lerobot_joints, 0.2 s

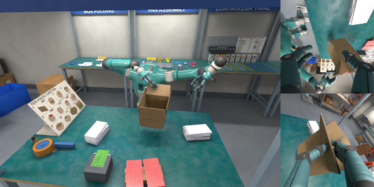R joints 150 50 -84 93 96 -38 79, 579 151 326, 45 74 -50, 83 -14 54, 0, tips 0 -6 144, 12 8 147, -12 8 146. L joints 129 99 -62 64 -49 116 23, 481 430 308, 6 -57 -82, 99 10 0, 79, tips 0 49 146, 12 -47 147, -12 -47 147. Torso joints 292. Base. Camera 1512 285 765, -86 -22 -46, -24 97 -1
{"right_j1.pos": 150.2, "right_j2.pos": 50.1, "right_j3.pos": -84.4, "right_j4.pos": 92.7, "right_j5.pos": 95.8, "right_j6.pos": -38.4, "right_j7.pos": 78.8, "right_grip.pos": 0, "right_thumb_x.pos": 0.0, "right_thumb_y.pos": -6.5, "right_thumb_z.pos": 144.3, "right_index_x.pos": 11.5, "right_index_y.pos": 8.3, "right_index_z.pos": 147.3, "right_middle_x.pos": -11.5, "right_middle_y.pos": 7.5, "right_middle_z.pos": 146.1, "left_j1.pos": 129.2, "left_j2.pos": 99.2, "left_j3.pos": -61.9, "left_j4.pos": 64.2, "left_j5.pos": -49.4, "left_j6.pos": 115.9, "left_j7.pos": 22.8, "left_grip.pos": 62, "left_thumb_x.pos": 0.0, "left_thumb_y.pos": 48.6, "left_thumb_z.pos": 145.5, "left_index_x.pos": 11.5, "left_index_y.pos": -47.0, "left_index_z.pos": 147.1, "left_middle_x.pos": -11.5, "left_middle_y.pos": -47.4, "left_middle_z.pos": 146.8, "t1.pos": 292.1, "forward.pos": 0.0, "left.pos": 0.0, "turn_left.pos": 0.0}

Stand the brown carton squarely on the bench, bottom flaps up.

{"right_j1.pos": 147.3, "right_j2.pos": 45.6, "right_j3.pos": -78.4, "right_j4.pos": 82.3, "right_j5.pos": 111.0, "right_j6.pos": -47.7, "right_j7.pos": 60.3, "right_grip.pos": 0, "right_thumb_x.pos": 0.0, "right_thumb_y.pos": 12.7, "right_thumb_z.pos": 134.3, "right_index_x.pos": 11.5, "right_index_y.pos": -13.7, "right_index_z.pos": 135.3, "right_middle_x.pos": -11.5, "right_middle_y.pos": -11.9, "right_middle_z.pos": 135.6, "left_j1.pos": 129.2, "left_j2.pos": 99.3, "left_j3.pos": -61.9, "left_j4.pos": 64.3, "left_j5.pos": -49.3, "left_j6.pos": 115.9, "left_j7.pos": 22.9, "left_grip.pos": 63, "left_thumb_x.pos": 0.0, "left_thumb_y.pos": 48.8, "left_thumb_z.pos": 145.5, "left_index_x.pos": 11.5, "left_index_y.pos": -47.3, "left_index_z.pos": 147.1, "left_middle_x.pos": -11.5, "left_middle_y.pos": -47.6, "left_middle_z.pos": 147.1, "t1.pos": 292.1, "forward.pos": 0.0, "left.pos": 0.0, "turn_left.pos": 0.0}
